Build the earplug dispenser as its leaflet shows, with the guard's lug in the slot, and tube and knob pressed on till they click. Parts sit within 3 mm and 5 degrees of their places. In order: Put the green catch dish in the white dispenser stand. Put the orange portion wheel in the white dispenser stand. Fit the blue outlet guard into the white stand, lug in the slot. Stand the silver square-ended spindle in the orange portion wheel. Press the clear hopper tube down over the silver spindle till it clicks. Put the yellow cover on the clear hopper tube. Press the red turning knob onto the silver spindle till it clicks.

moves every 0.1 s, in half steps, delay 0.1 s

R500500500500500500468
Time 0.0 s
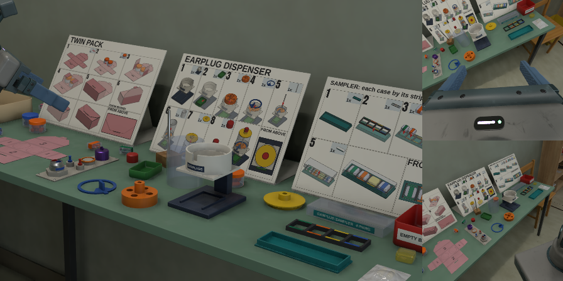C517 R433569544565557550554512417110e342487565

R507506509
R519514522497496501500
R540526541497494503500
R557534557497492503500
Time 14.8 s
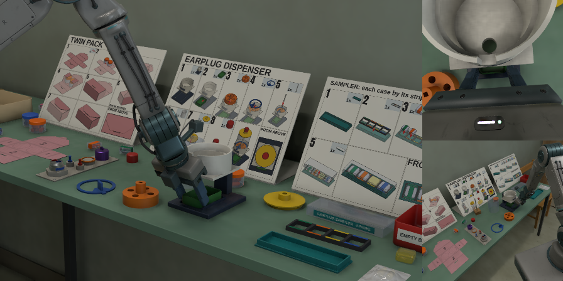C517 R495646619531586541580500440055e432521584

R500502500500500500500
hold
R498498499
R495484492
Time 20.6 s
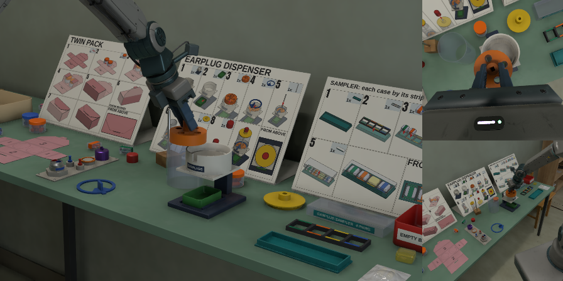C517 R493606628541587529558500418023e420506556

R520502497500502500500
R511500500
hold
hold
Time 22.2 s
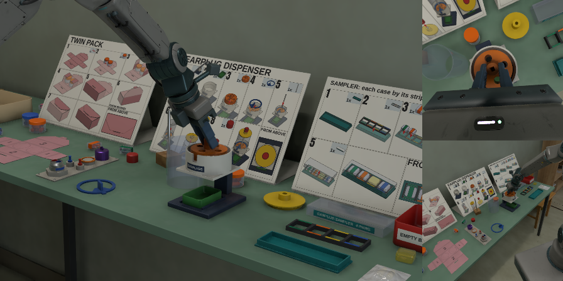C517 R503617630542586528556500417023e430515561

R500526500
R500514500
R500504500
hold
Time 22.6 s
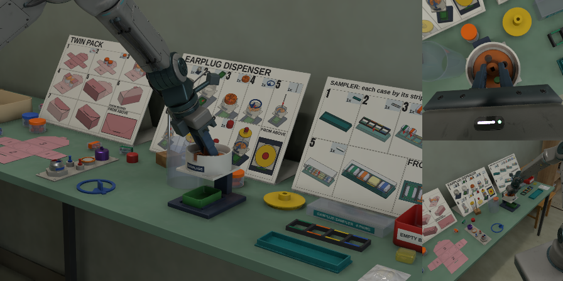C517 R503622630542587528556500417023e432516564

hold
R500500500
R500500500500500500523
hold
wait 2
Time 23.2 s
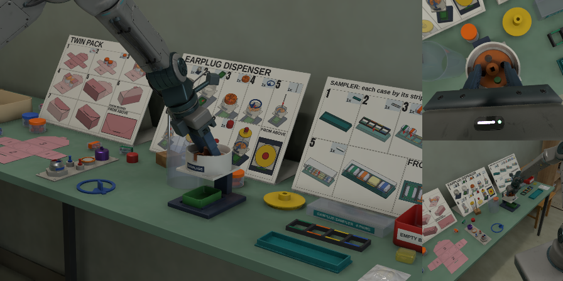C517 R503622630542587528556500417045e432516564

R495490496
R485470490
R476448484500498500500
R472434483500494500500
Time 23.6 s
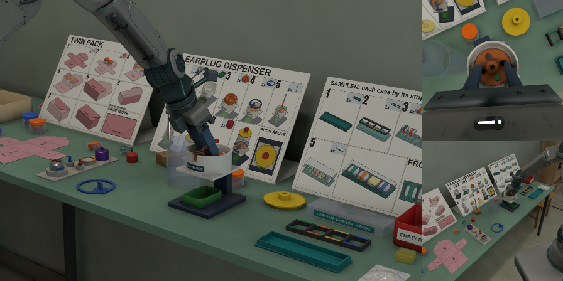C517 R502619629542586528556500417046e430515562

R472442489500482500500
R472464500500464500500
R460492510499448502500
R436514520499440502500
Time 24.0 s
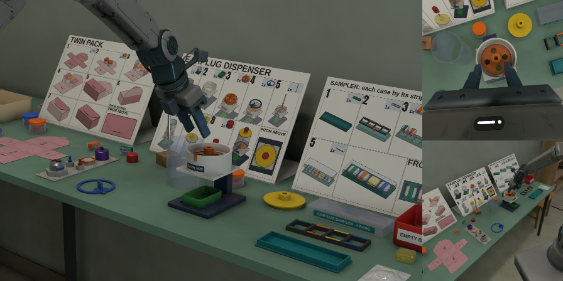C517 R496609627537586534569500427046e426511552

R413528526500440500500
R399536529500444500500
R397540529500444500500
R400542525501442503500
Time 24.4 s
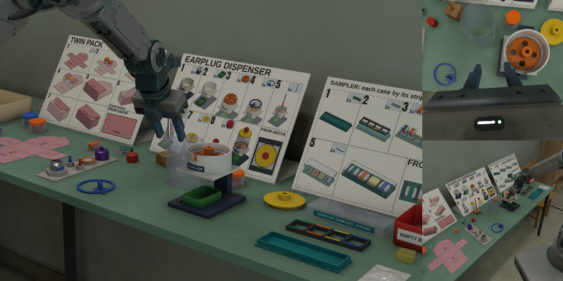C517 R481613632523587544590499456046e430518540

R403540524501442503500
R401542524499442502500
R398544525500442500500
R398548525500442500500
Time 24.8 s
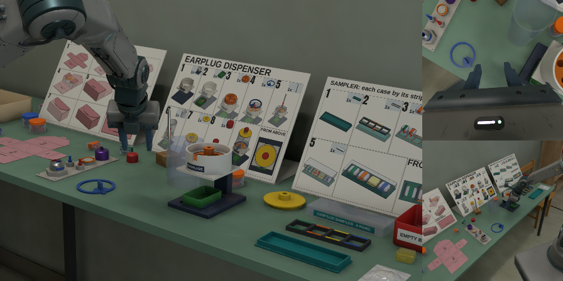C517 R458623637501587549600500499046e436528534

R413548520500442500500
R433544513499444502500
R459534506499452502500
R480524501499466502500
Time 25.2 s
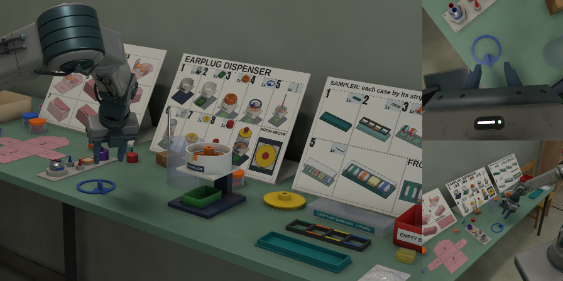C517 R442632640482587546593500538046e444542534

R491516501500480500500
R498508499500490500500
R500502500
hold
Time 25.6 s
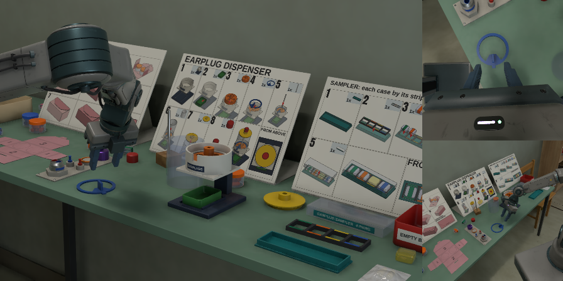C517 R441634640475587543587500550046e447550534

hold
R498516506500500500482
R493532512
R490548520
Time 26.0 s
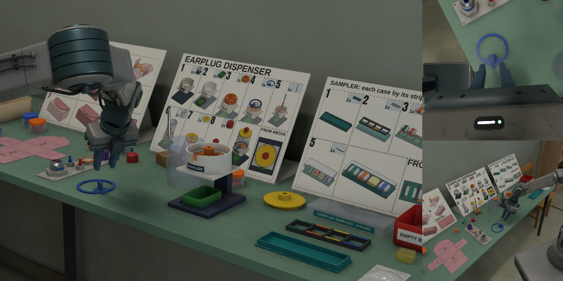C517 R440636641475587543587500550028e448551535

R489552522
R488548519
R492538516
R492528514
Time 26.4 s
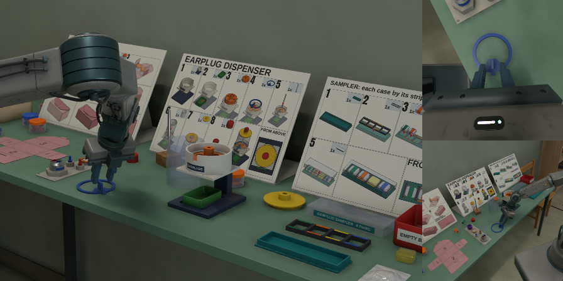C517 R438646645475587543587500550028e450555541

R494524510
R495514507
hold
hold
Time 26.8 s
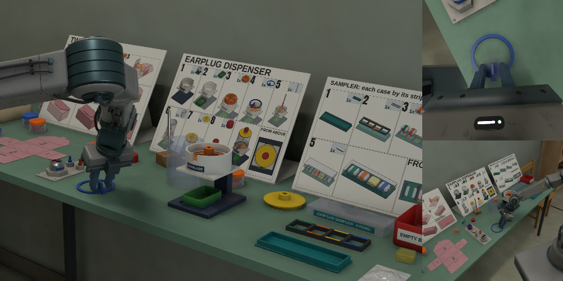C517 R437650647475587543587500550028e452557545

R500500500
hold
R500500500500500500472
hold
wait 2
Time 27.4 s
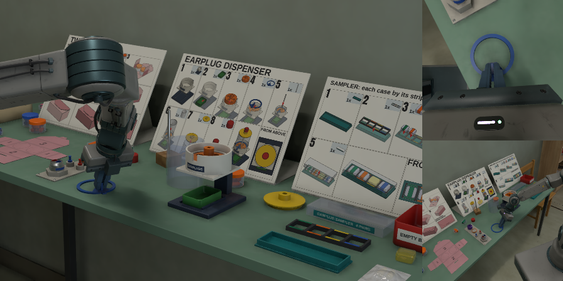C517 R437650647475587543587500550005e452557545

R500488500
R500466500
R500440500500506500500
R502418501500518500500
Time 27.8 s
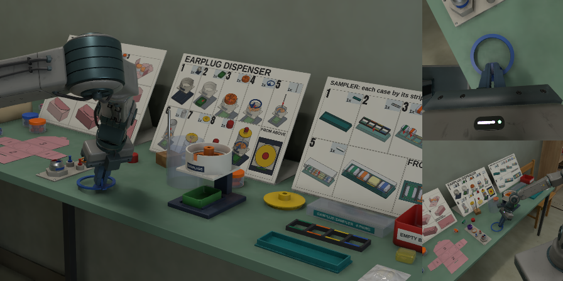C517 R437646647475587543587500550005e451555544

R509414499500530500500
R520424493500536500500
R541438484500538500500
R562442473500538500500
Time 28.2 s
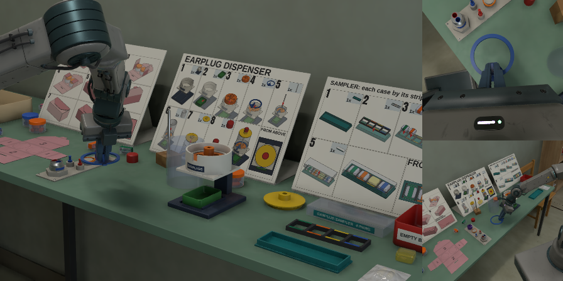C517 R440630646485587547595500531005e445541541

R578444464500538500500
R589448458500536500500
R595454455500536500500
R595456455500538500500
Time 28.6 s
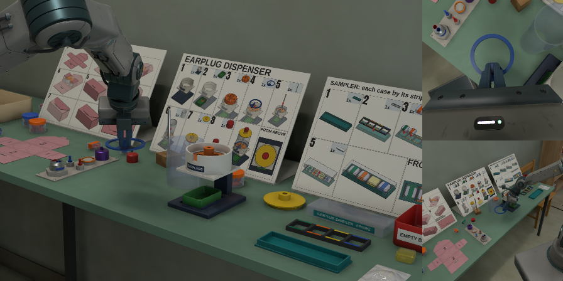C517 R456619639497587549600500505005e438532534

R592456456500540500500
R590458456500540500500
R593460455500538500500
R598462452501538498500
